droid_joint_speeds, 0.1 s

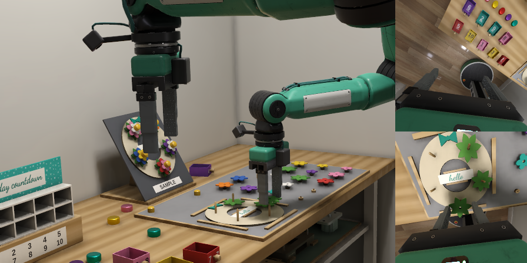R joints -7 20 -31 104 13 -88 57, 354 -172 64, 0 0 -100, -40 -92 0, 53. L joints 30 63 -44 116 64 -91 43, 467 363 310, 0 0 -100, 0 -100 0, 110. Torso joints 945. Base. Camera 236 1246 483, 19 -96 -18, -98 -19 -4

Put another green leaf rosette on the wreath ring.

[-0.01, -0.02, 0.06, -0.07, 0.08, 0.05, 0.01, 0.55, 0.00, 0.00, 0.00, 0.00, 0.00, 0.00, 0.00, 0.00, 0.000, 0.000, 0.000, 0.00]
